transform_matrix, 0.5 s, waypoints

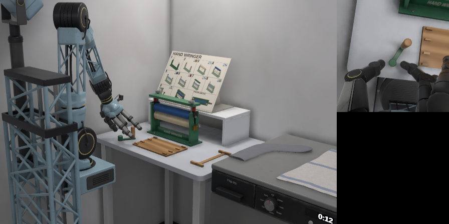R 466 207 62, 41 1 -91, 7 -100 2, 40, tips 0 -33 175, 30 125 157, 0 30 178, -30 119 162. Camera -938 -1503 754, 69 67 -26, 70 -72 0
matrix: 0.911 0.066 0.407 0.466 0.070 -0.998 0.006 0.207 0.406 0.023 -0.913 0.062; gripper: 0.040; thumb: 0.000 -0.033 0.175; index: 0.030 0.125 0.157; middle: 0.000 0.030 0.178; ring: -0.030 0.119 0.162

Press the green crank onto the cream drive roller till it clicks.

matrix: 0.912 0.058 0.407 0.467 0.062 -0.998 0.002 0.206 0.406 0.024 -0.913 0.032; gripper: 0.039; thumb: 0.000 -0.032 0.175; index: 0.030 0.125 0.158; middle: 0.000 0.029 0.178; ring: -0.030 0.122 0.159
